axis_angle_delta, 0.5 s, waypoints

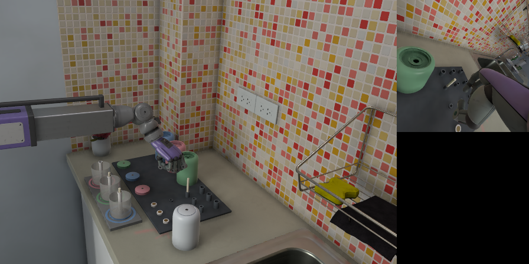R 744 -331 110, -1 2 -100, 33 -94 -2, 6, tips 17 30 104, 18 65 105, 6 36 86, -8 31 79, -18 32 70. Base. Camera -36 -1105 746, 70 59 -40, 66 -75 5

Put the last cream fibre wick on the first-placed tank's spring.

position: 4.3 -4.0 -1.8; rotation: -0.64 -0.36 0.68 1.5; gripper: 0.6; thumb: 0.0 0.0 0.0; index: 0.0 0.0 0.0; middle: 0.0 0.0 0.0; ring: 0.0 0.0 0.0; little: 0.0 0.0 0.0
base: 0.0 0.0 0.0
